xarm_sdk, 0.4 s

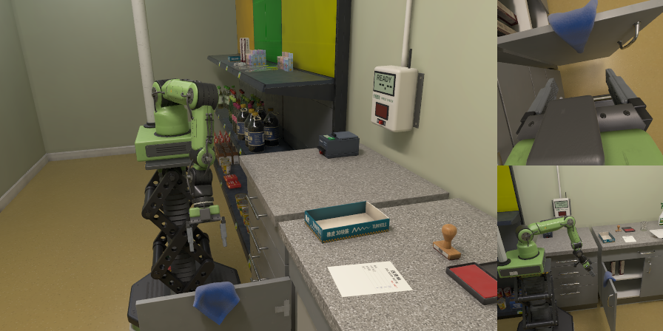R 98 -468 747, 0 -50 -86, -100 0 0, 94. Camera 42 -1533 1383, 17 93 -33, 98 -20 -4
arm.set_servo_cartesian([97.7, -468.1, 747.0, -179.8, -30.1, -90.2])
arm.set_gripper_position(847)

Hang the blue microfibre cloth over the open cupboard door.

arm.set_servo_cartesian([97.5, -462.4, 761.4, -179.9, -30.0, -90.2])
